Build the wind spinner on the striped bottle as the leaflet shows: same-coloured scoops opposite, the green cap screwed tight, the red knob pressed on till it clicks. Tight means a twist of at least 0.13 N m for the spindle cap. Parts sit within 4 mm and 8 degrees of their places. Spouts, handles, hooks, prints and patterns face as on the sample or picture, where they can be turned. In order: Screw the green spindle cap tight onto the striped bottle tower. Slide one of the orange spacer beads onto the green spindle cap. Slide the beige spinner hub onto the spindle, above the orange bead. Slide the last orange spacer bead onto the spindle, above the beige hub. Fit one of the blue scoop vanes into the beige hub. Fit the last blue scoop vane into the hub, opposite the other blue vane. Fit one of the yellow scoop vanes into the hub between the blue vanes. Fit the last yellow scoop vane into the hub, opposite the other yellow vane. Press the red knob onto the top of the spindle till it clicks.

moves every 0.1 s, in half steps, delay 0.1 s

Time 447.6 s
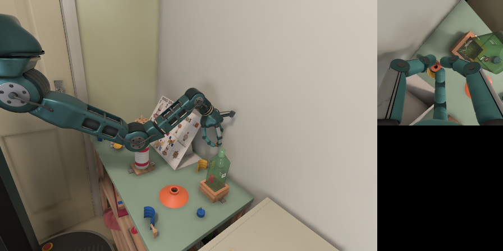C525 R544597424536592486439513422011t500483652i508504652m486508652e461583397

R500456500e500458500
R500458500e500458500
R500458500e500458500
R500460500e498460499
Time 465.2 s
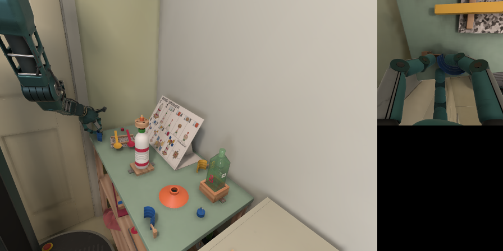C525 R383632484524591533493535407015t500484653i513508653m486508653e385547398

Rt500505500i495497500m505497500
Rt500505500i495497500m505497500
Rt500505500i495497500m505497500
Rt500502499i497498498m502499498
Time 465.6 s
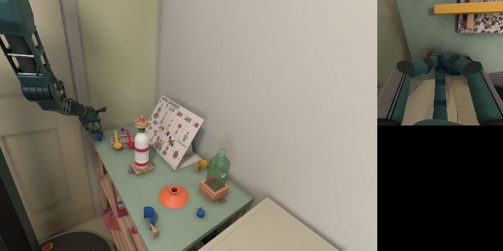C525 R383632484524591533493535407003t500490653i509505654m491505654e385547398

Rt500509495i488493492m512493492
R500498500t500516490i479488484m521488485
R502478501t500520487i473485479m526485480
R503458499502504501500i474485479m524486481
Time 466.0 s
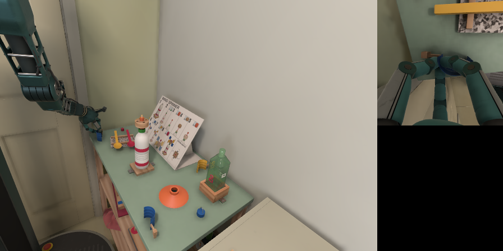C525 R383632484524591533493535407000t500493651i508504652m494503652e385548396

R513444495505518513500m523487482
R523442491508532524500t500517489
R531450487509542533500
R530460484510548538500m523488482
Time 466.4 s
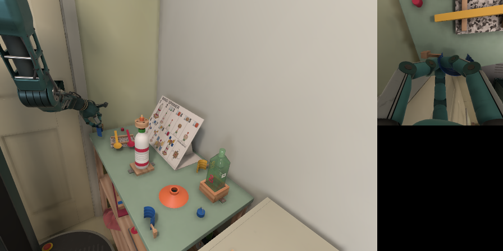C525 R386620483518593533475537411000t500494651i508504652m495503651e389550388

R528466483509548540500
R528468483510548538500
R527470482510548538500
R525472481512548540500
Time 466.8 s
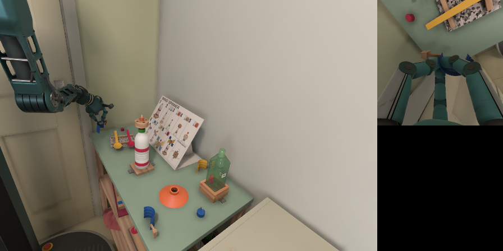C525 R392613480503593536437530429000t500494651i508504652m495503651e391552382

R526472479512548540500m523488482
R529470479513548538500m523488483
R529470479511548537500m523489483
R527472478511548537500m523489483
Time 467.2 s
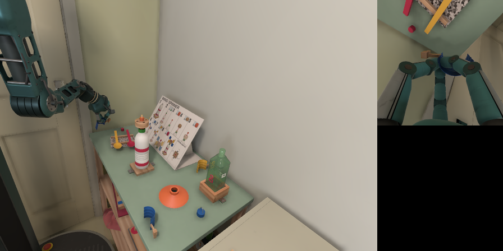C525 R397607476491589546410513458000t500494651i508504652m495503651e393552376

R529472476512548540500m523489482
R530474474512548540500m523489482
R530472474511548537500i473484478m523489482
R530474474511548537500m523489482
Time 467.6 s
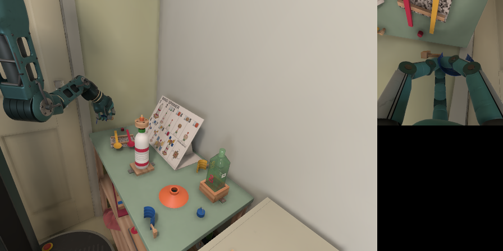C525 R403601471485581557401488491000t500494651i508504652m495503651e394553370

R530474474511550537500m523489482
R530474474511550537500m523490482
R530472474511548537500t501516490m523490482
R531472473511548537500t501516490m523490483
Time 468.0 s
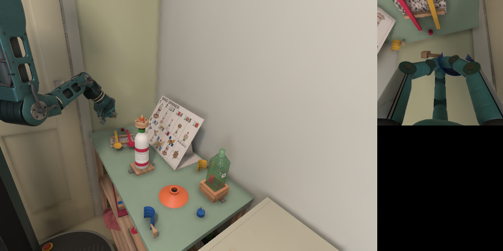C525 R409595466487571569411462523000t500494651i508504652m495503651e393553364

R531474473511550537500t501516490m523490483
R530474474512550535500t501516490m523490483
R529474476512550535500t501516490m523490483
R527474475511550537500t501516490m523490483
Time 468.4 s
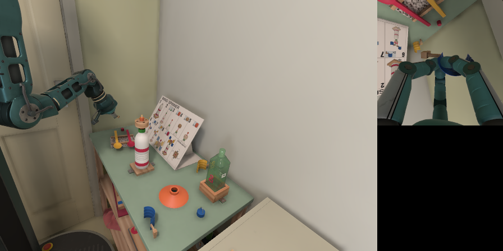C525 R416589461496562578437438546000t500494651i508504652m495503651e392552360

R527474475511548537500t501516490m523491483
R528474473511548537500t501516490m523491483
R530474474511550537500t501516490m523491483
R529472476511550537500t501516490i473484477m523491483
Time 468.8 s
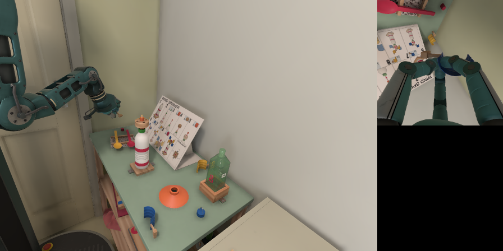C525 R422583455509556582475421556000t500494651i508504652m495503651e389552357

R527472475511548537500t501516490i473484477m523491483
R527474475511548537500t501516490i473484477m523491483
R527474475511550537500t501516490m523491483
R527474475513550538500t501516490i473484477m523491483
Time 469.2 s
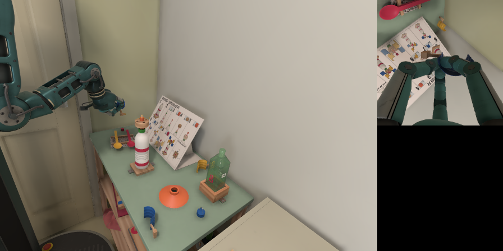C525 R428578450524554581516416551000t500494651i508504652m495503651e387552357

R527472475513548538500t501516490i473484477m523491483
R529472476513548538500t501516490i473484477m523492483
R529472479513548538500t502516490i473484477m523492483
R529472476513548538500t502516490i473483477m523492483
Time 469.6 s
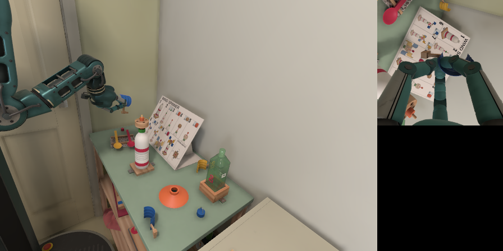C525 R434572445537555575554422531000t500494651i508504652m495503651e386552358

R529472476513548538500t502516490m523492483
R530472474513548538500t502516490i473483477m523492484
R530472474513548538500t502516490i473483477m523492484
R531474473515548539500t502515491i473483477m523492484
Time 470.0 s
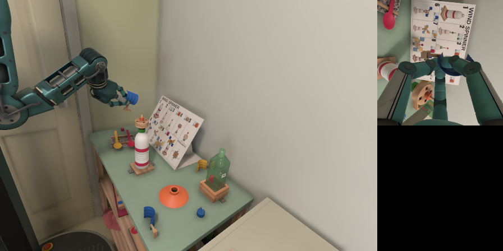C525 R440566439545560566579439501000t500494651i508504652m495503651e386552362

R531478473513548541500t502515491i473483477m523492484
R532480471512548540500t502515491i473483477m523492484
R532480471512546540500t502515491i472483477m523493484
R533484469512546540500t502515491i472483477m523493485
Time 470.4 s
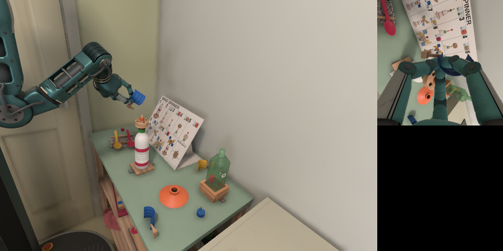C525 R447562433548568556588465468000t500494651i508504652m495503651e389553366

R534486468511548541500t502515491i472483477m523493485
R533490466508548542500t502515491i472483477m523493485
R533492466508546542500t502515490m523493484
R534496465508546542500t502515491m523493485
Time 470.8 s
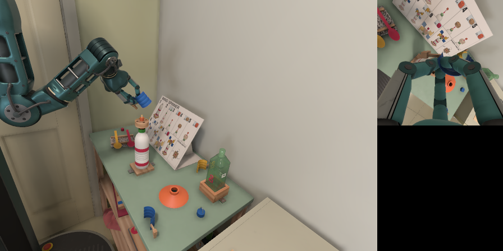C525 R453559426543578545578493438000t500494651i508504652m495503651e394553369

R534498465510546543500t502515491m523493485
R533498466510546543500t502515491m523493485
R533500466510544543500t502515491m523493485
R530504467510544543500t502515491i472483476m523493485
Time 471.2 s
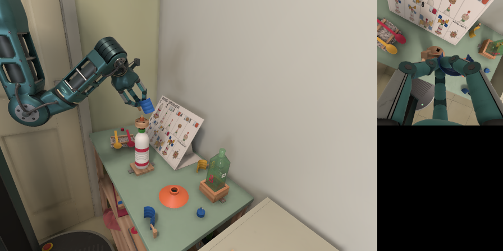C525 R460559419531587539552519416000t500494651i508504652m495503651e401552370

R529512469508542542500t502515491i472483476m523493485
R524520473508536537500t502515491i472483476m523494485
R515530481506522523500t502515491i472483476m523494485
R506536492502510508500t502515491i472483476m523494485
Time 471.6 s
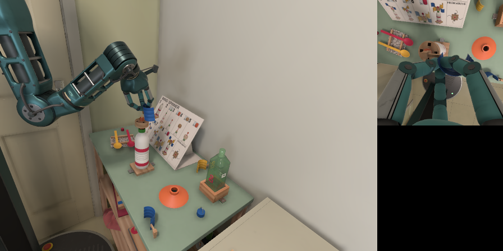C525 R465562412516591538520535408000t500494651i508504652m495503651e404552369

R501526498t502515491i472483476m523494485
R499510502500500500500t502515491i472483476m523494485
Rt502515491i472483476m522494485
R500500500t502515491i472483476m522494485
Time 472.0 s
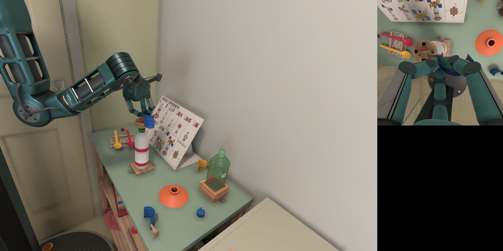C525 R465566412515591538517536408000t500494651i508504652m495503651e402552369

Rt502515491i472483476m522494485
R500504500496502502500t502515491i472483475m522494485
R499506502489502505500t502515491i472483475m522494485
R499506504488502507500t502514492i472483476m522495486
